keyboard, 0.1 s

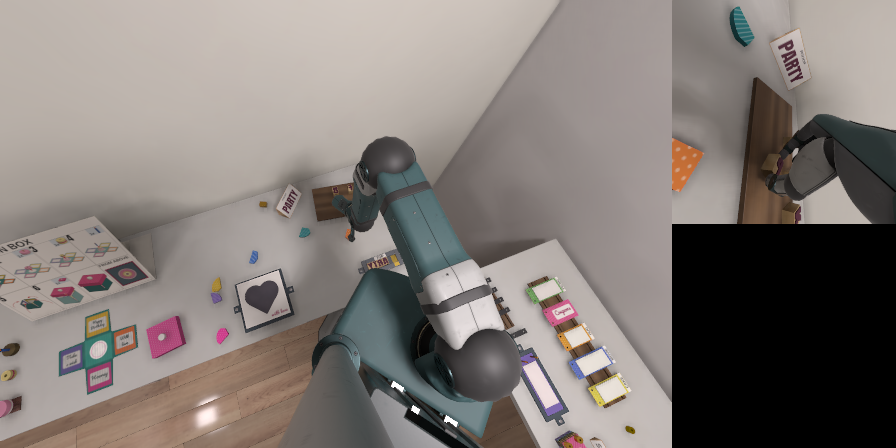R 45 952 456, 30 85 43, -82 0 58, 14, tips 15 26 124, 15 68 125, 6 43 74. Base. Head 31 69. Camera 984, 0 93 36, 100 0 0

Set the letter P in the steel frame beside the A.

> x3
